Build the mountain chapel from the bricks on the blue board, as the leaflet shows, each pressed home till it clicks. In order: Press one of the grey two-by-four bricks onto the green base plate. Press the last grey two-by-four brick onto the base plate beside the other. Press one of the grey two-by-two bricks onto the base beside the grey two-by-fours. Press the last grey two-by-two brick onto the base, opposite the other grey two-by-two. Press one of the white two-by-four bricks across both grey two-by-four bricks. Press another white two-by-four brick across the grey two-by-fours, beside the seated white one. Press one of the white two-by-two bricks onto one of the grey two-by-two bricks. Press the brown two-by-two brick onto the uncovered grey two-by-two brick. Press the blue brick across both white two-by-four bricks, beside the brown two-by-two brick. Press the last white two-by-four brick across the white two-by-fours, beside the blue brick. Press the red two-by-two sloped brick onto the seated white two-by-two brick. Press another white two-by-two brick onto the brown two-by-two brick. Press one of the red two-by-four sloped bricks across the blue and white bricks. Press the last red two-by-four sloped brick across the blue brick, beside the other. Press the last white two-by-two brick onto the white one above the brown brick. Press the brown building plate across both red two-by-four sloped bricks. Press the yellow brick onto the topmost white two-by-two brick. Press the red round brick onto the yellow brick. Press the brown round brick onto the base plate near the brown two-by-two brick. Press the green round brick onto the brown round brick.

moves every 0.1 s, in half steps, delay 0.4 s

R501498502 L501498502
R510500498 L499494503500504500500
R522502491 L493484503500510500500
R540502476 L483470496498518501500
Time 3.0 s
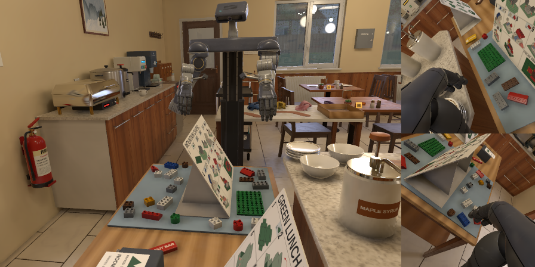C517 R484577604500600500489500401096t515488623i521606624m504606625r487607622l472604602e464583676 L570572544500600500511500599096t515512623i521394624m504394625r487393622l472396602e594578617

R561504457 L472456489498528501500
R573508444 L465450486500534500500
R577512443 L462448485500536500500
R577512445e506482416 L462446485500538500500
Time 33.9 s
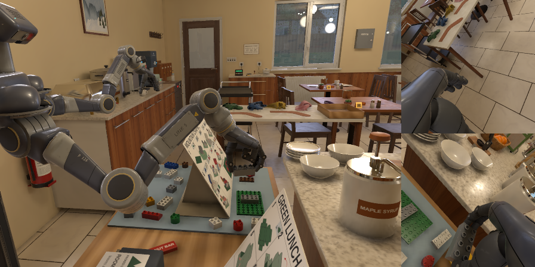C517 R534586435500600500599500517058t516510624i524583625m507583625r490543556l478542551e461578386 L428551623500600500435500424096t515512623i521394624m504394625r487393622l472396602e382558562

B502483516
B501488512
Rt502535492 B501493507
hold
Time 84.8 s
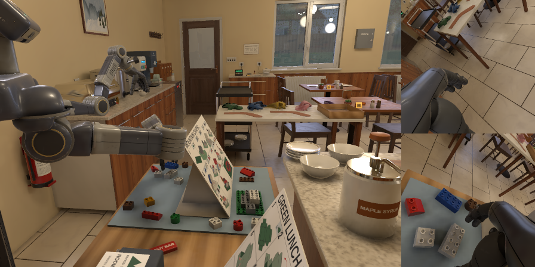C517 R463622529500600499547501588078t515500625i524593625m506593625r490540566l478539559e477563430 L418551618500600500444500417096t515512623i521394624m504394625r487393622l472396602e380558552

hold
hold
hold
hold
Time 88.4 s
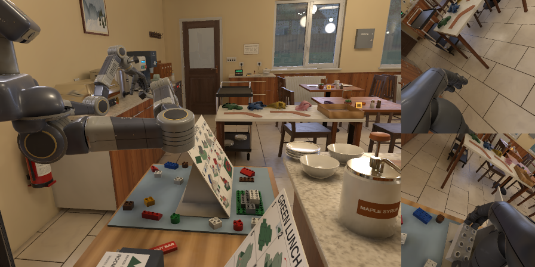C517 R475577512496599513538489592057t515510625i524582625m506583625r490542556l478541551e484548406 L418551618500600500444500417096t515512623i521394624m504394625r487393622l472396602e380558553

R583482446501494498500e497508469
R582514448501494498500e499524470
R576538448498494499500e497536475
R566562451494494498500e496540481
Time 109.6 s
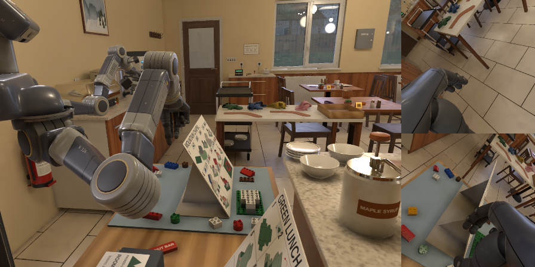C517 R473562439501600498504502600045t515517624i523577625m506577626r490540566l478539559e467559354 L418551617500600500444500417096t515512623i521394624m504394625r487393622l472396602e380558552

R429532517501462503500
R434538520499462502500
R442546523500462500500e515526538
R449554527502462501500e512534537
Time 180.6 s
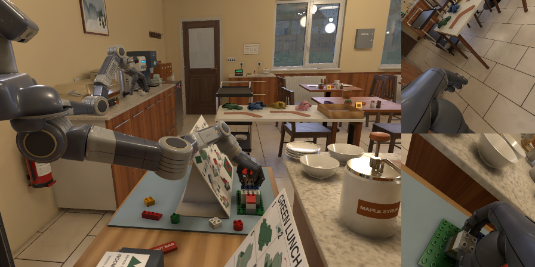C517 R544623478501600500599499485025t514526624i523566625m506567625r489543556l478542551e481568411 L418551618500600500444500417096t515512623i521394624m504394625r487393622l472396602e380558552

Rt500496500i500504500m500504500
R498498499t501494500i500507500m500506500r500500503l501498502
Rt501496500i500505500r500499504l501498503
Rr501498507l501498505
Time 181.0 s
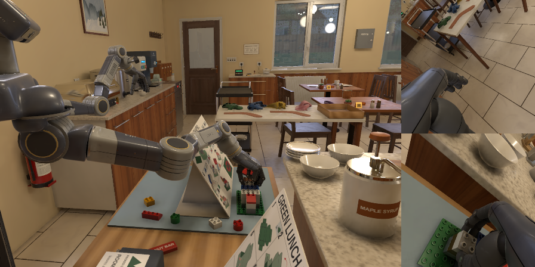C517 R544623478500600500599500485030t514524624i523568625m506569625r489543556l478542551e481568411 L418551618500600500444500417096t515512623i521394624m504394625r487393622l472396602e380558552

R499498497r500499504 Lr500502500
Rr500500504 Li501500500m501500500r500520501l501508504
Rr500500502l500500502 Li502500500r501552487l503537506
Rr500500502 Lm502500500r502563458l507561486
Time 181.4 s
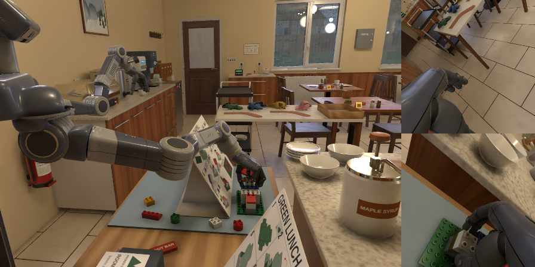C517 R544623478500600500599500485041t514519624i523575625m506575625r490542559l478540553e481568411 L418551618500600500444500417096t515512623i521394624m504394625r487393622l472396602e380558553

Rr500500502l500500502 Li502500500r502543447l506554460
Lr502515460l505527455
Rr500499501l501500502 Lr501501486l501504473
Rr500499501 Lr500500498l500500491
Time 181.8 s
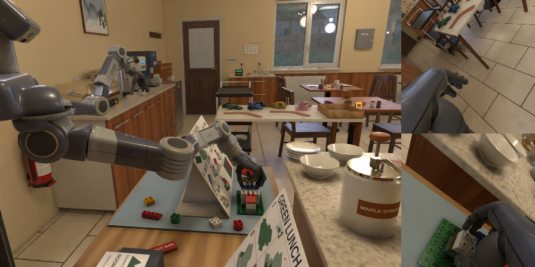C517 R544623478500600500599500485042t514518624i523575625m506575625r490541563l478539557e481568411 L418551617500600500444500417096t515512623i522395624m505394625r488417621l473408608e380558552

R499496497 L500500496t500496501i500507501m500504500r500500497l500500495
R499480497 L510508487500504500500t500488501i500508501m500512500
R497460497e506476500 L523518474501508498500t500489501i500507501m500512500
R495430492e509464493 L536536456505514498500t500494500i500505500m500505500
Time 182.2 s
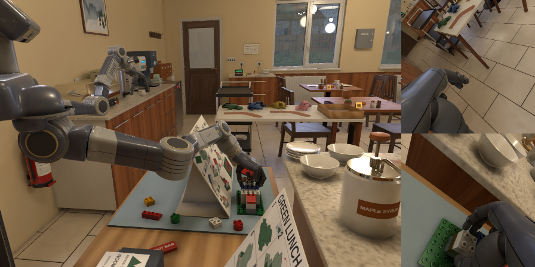C517 R544623478500600500599500485042t514518624i523575625m506575625r490541566l479539559e481568411 L418551617500600500444500417096t515512623i524395624m506394625r490460569l479461564e380558552

R490410481e510460480 L544550438508520497500t500499500i500501500m500501500
R473428453 L536558424508524497500t500492501i500505500m500504500r500499499l500500499
R461456425 L524562417508524495500t500498500i500502500m500502500r500499500l501500500
R458478419 L511560412510524495500t500494500m500502500
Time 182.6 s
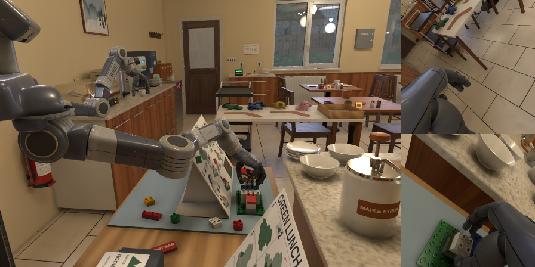C517 R544617477500600500599500485042t514518624i523575625m506575625r490540566l479539560e482563409 L422554614501600501441501420082t515501624i524403626m506405625r490460566l479461560e382564550

R464490432501498503500e494504433 L501556408510524495500t500503500
R474498456 L498554405510524495500
R484500475 L500550406510524497500t500503500
R492500488 L503546405510522497500
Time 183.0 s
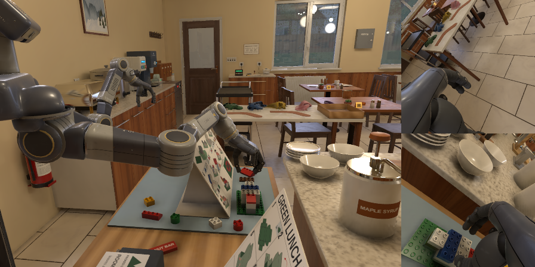C517 R539604468501600500599499485042t514518624i523575625m506575625r490540566l479539560e483560398 L429566600504600507429508430075t515497625i524407626m506407625r490460566l479461559e383579543

L503544403509522499500
L507540400508524501500
L510536401508524501500
L512536402506524502500
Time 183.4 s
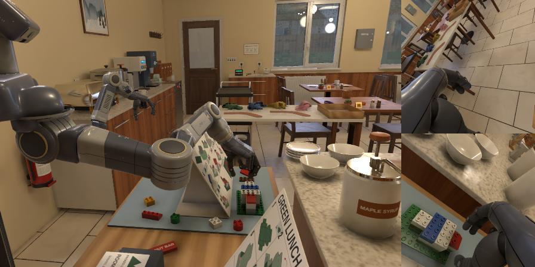C517 R533602457500600500599500486042t514518624i523575625m506575625r490540566l479539560e482562386 L430579577510598516417517447077t515499625i524407626m506407625r490459566l479461560e378602528

L513536400506522502500
L513534400503522503500
L515532401502524505500
L517532401502524505500
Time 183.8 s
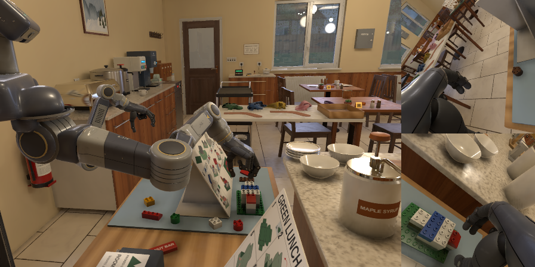C517 R533602457500600500599500486042t514518624i523575625m506575625r490540566l479539560e482562386 L432587558513597520410520462077t515499625i524407626m506407625r490459566l479461560e375610518

L517534401500522506500
L519532402497522507500
L519532402497524507500
L519532402495524507500
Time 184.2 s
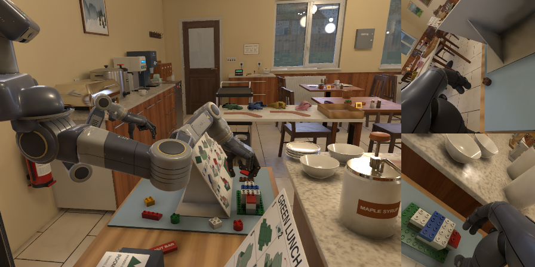C517 R533602457500600500599500486042t514518624i523575625m506575625r490540566l479539560e482562386 L436596533514597522403518481077t515499625i524407626m506407625r490459566l479461560e368618505

L519532402495522509500
L520530403494522510500
L522530404492524510500
L522532405491524507500
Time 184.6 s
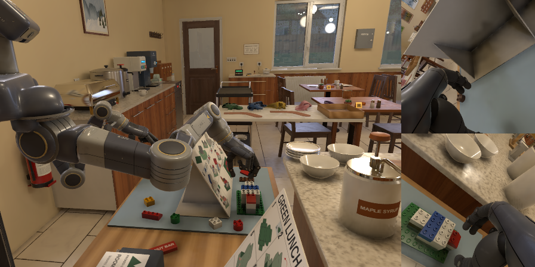C517 R533603457500600500599500486042t514518624i523575625m506575625r490540566l479539560e482562386 L440603511512598518401512498077t515499625i524407626m506407625r490459566l479461560e366620499

L522532405491524507500
L522532404491524507500
L524534404489522506500
L523536408489514506500
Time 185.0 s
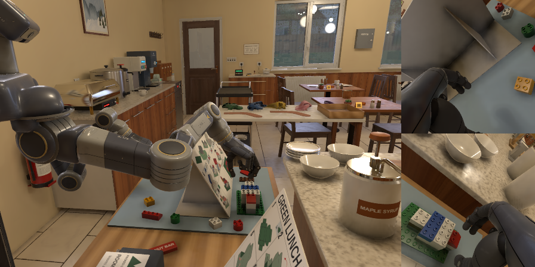C517 R533603457500600500599500486042t514518624i523575625m506575625r490540566l479539560e482562386 L445609492507599513401506513077t515499625i524407626m506407625r490459566l479461560e368620498

L521536412492506505500
L518532426495502502500
L515528444496500500500
R496498500 L510524463
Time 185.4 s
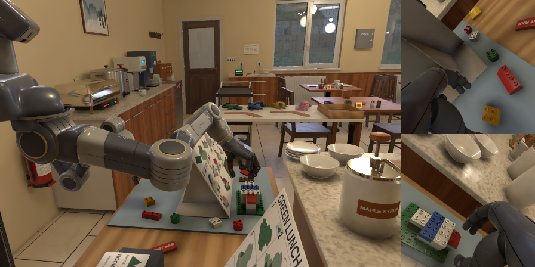C517 R533603457500600500599500486042t514518624i523575625m506575625r490540566l479539560e482562386 L451618467502600504405501532077t515499625i524407626m506407625r490459566l479461560e373618495

L503518482
L498508495
L498500499
hold
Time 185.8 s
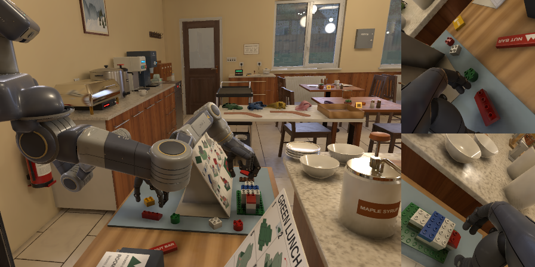C517 R534603457500600500599500486042t514518624i523575625m506575625r490540566l479539560e482562386 L455625453499600501406499533077t515499625i524407626m506407625r490459566l479461560e375618492

hold
hold
hold
R497498501
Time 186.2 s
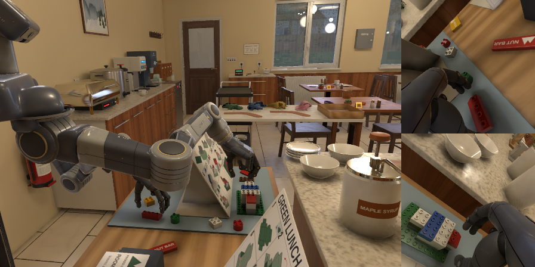C517 R533603457500600500599500486042t514518624i523575625m506575625r490540566l479539560e482562386 L456627450500600500406500533077t515499625i524407626m506407625r490459566l479461560e375618492

R497498503
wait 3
L497514503
L496530505t500497500i500503500m500503500
L497532503500498500500t500493500m500504500r500500499l500500499
L497524501t500498500m500503500r500501500l499500500
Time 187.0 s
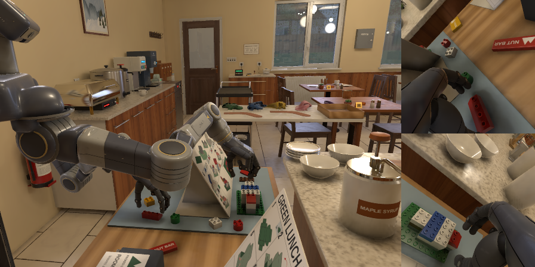C517 R533603457500600500599500486042t514518624i523575625m506575625r490540566l479539560e482562386 L456627450500600500406500533077t515499625i524407626m506407625r490459566l479461560e375618492

L498514499t500492500i500509500m500510500
L497506501t500490500i500511500m500512500
Li500511500m500511500l501500500
L497500501t500496500i500501500m500502500r500499500
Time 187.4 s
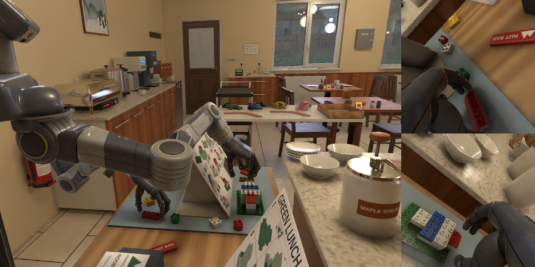C517 R533603457500600500599500486042t514518624i523575625m506575625r490540566l479539560e482562386 L455632451500600500405500532072t515497625i524409626m506410625r490459566l479461560e372619492

Lt501483498i499506499m500507498r500499498l501499498
Lt502470495i499511498m500513496r500500497l501500497
R496496499 L498496499t502466494i499514498m500515496r500500497
R488492487 L498482499t502465493i499518498m500519496r500500497l500500497
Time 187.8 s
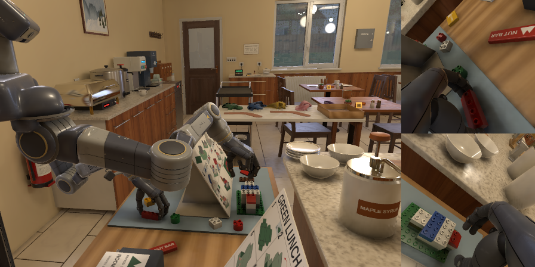C517 R533603457500600500599500486042t514518624i523575625m506575625r490540566l479539560e482562386 L455634451500600500405500532060t515492625i524417626m506417626r490460566l479461560e370620492

R477484472 L497460503r500500497
R461476451 L498432512r500500497l500500498
R446468434e481494437 L499414525500498500500r500500497l500499498
R441466426e475490430 L501422554500496500500
R440468423e469496430 L503442581r500499497l500499498
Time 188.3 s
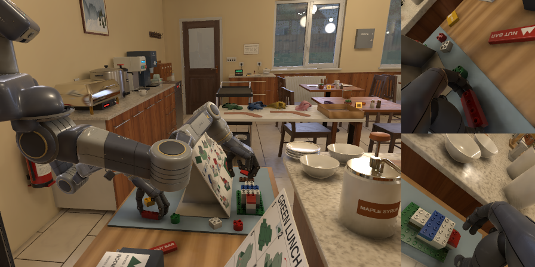C517 R532602456500600500599500486042t514518624i523575625m506575625r490540566l479539560e481562385 L455633451500600500405500532058t516490625i524417625m506417625r490460563l479461556e371619492

R437470424e464498428 L503460598500498500500
R435472423e457498428 L503472604500496500500
R436474422e451502432 L503476604r499499499l500499499
R437476420e444502429 L503476604500498500500
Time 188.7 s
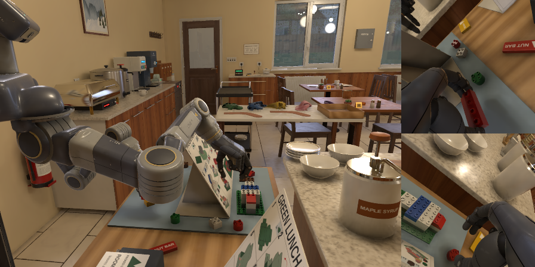C517 R521595441500600501599500486042t514518624i523575625m506575625r490540566l479539560e475561367 L456615460500600500405500530058t516490625i524418625m507418625r491460559l479460553e380615495

R439478420e436486428 L503480604500496500500
R440482423e427474429 L504482605r500499499l500499499
R446486434e431486441 L504484605
R456490447e441500460 L502486606500496500500
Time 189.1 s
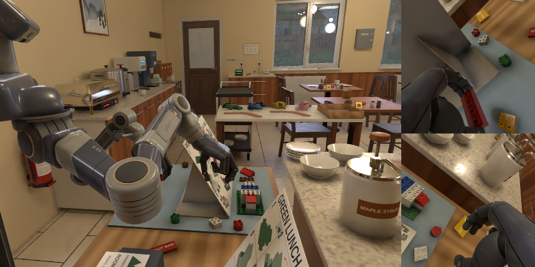C517 R509590426500600501599500486042t514518624i523575625m506575625r490540566l479539560e467561355 L457610480500600500404500529058t516490625i524418625m507418625r490459557l479459552e381614500

R471492465 L502488606
R482494480 L504490600503496499500
R490498492 L503492587
L501494569
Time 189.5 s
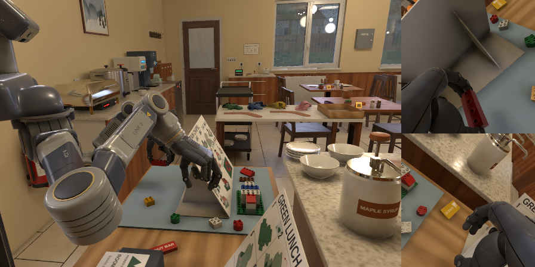C517 R496586408500600500599500486042t514518624i523575625m506575625r490540566l479539560e449559337 L458606506500600500404500527058t516490625i524418625m507418625r490458556l478458551e383610510

L499496547500498500500
L500496528
L499496513
L497500503
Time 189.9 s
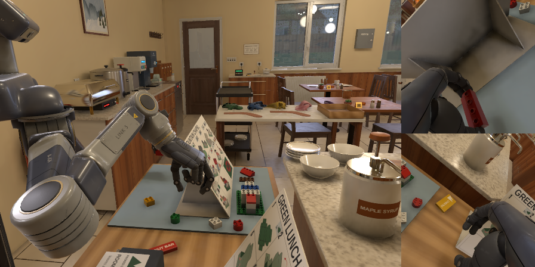C517 R493586404500600500599500486042t514518624i523575625m506575625r490540566l479539560e445559336 L459604524500600500403500524058t516490625i524418625m507418625r490458556l478458551e384606516

L496500500
hold
hold
B501503499
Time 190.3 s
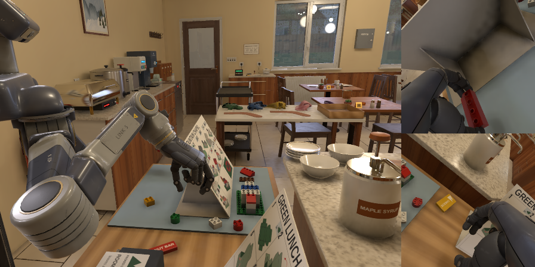C517 R493586404500600500599500486042t514518624i523575625m506575625r490540566l479539560e445559336 L460603532500600500403500524058t516490625i524418625m507418625r490458556l478458551e385604518

B502507496
B503512493
B503517490
B505522487
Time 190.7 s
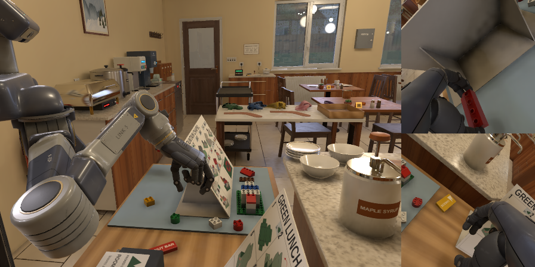C517 R493586404500600500599500486042t514518624i523575625m506575625r490540566l479539560e445559336 L459603532500600500403500524058t516490625i524418625m507418625r490458556l478458551e384605518

R496496501 B506526485
B507531483
B508536480
B510540477
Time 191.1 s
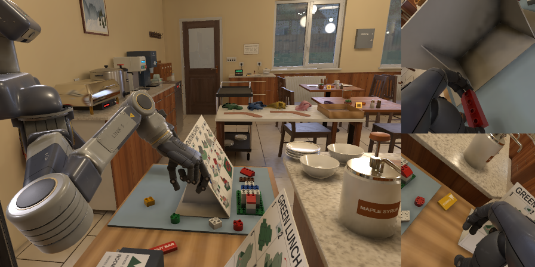C517 R490586406500600500599500484042t514518624i523575625m506575625r490540566l479539560e442559339 L460603535500600500403500526058t516490625i524418625m507418625r490458556l478458551e384605523

B511543474
B512547472
B513551471
B513554469
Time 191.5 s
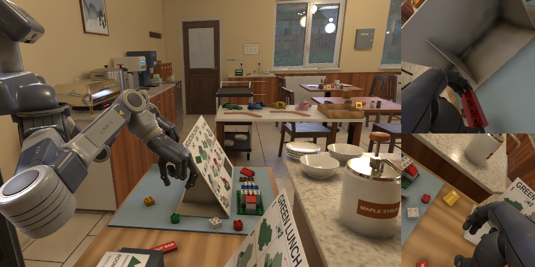C517 R481585414500600500597500477042t514518624i523575625m506575625r490540566l479539560e428559350 L460603544500600500405500532058t516490625i524418625m507418625r490458556l478458551e384605538

B514557467
B515560465
B516563464
B517565462
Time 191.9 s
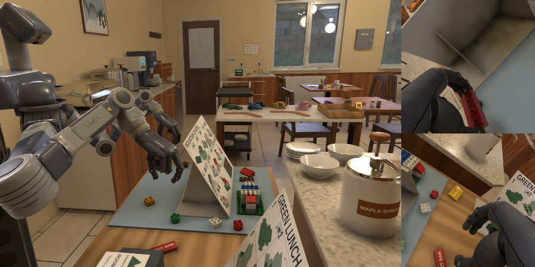C517 R472585423500600500595500470042t514518624i523575625m506575625r490540566l479539560e416559362 L461603555500600500408500540058t516490625i524418625m507418625r490458556l478458551e385605552

B517567461
B517568461
B518569460
B519570459
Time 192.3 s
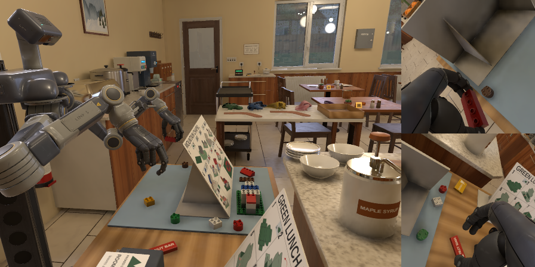C517 R459585439500600500591500458042t514518624i523575625m506575625r490540566l479539560e394559388 L465603571500600500414500551058t516490625i524418625m507418625r490458556l478458551e389605580

B518571459
B518571459
B519570459
B519570459
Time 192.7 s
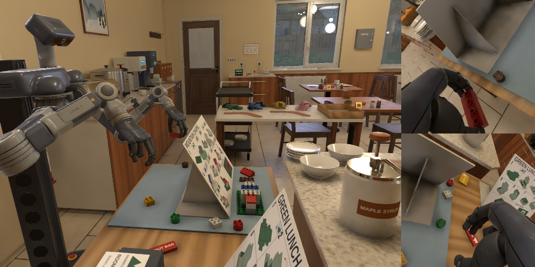C517 R448585457500600500585500447042t514518624i523575625m506575625r490540566l479539560e378559414 L470603587500600500421500561058t516490625i524418625m507418625r490458556l478458551e397605606

B518569460
B517568460
B517567461
B516565463
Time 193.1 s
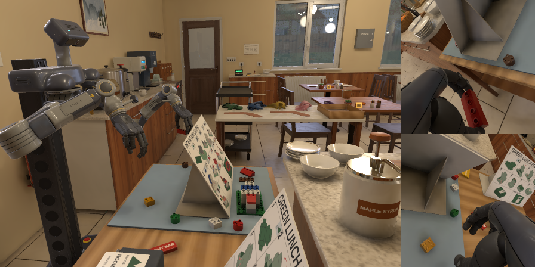C517 R440585476500600500577500437042t514518624i523575625m506575625r490540566l479539560e364559443 L478603603500600500429500571058t516490625i524418625m507418625r490458556l478458551e407605630

B516562464
R498500501 B515560465
B515558466
B514554468
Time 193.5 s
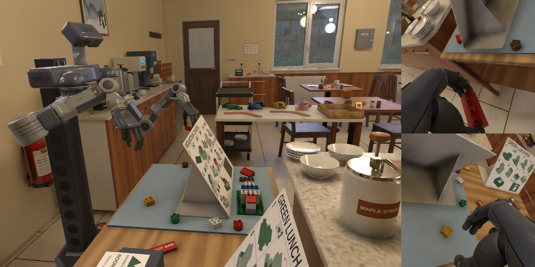C517 R435585493500600500570500429042t514518624i523575625m506575625r490540566l479539560e357559464 L486603615500600500437500578058t516490625i524418625m507418625r490458556l478458551e417605647

B513551471
B511548473
B510544475
B510539477
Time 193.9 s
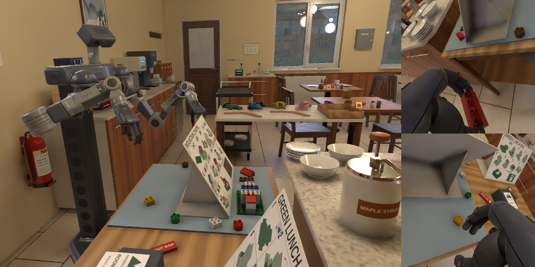C517 R431585512500600500561500421042t514518624i523575625m506575625r490540566l479539560e349559497 L497603627500600500447500585058t516490625i524418625m507418625r490458556l478458551e434605670

B509535479
B507531482
B506527485
B505522487
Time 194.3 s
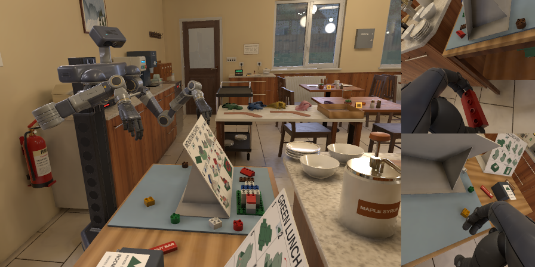C517 R430585524500600500556500417042t514518624i523575625m506575625r490540566l479539560e347559512 L504603634500600500453500588058t516490625i524418625m507418625r490458556l478458551e442605680

B504517490
B503512493
B502508496
B501503498
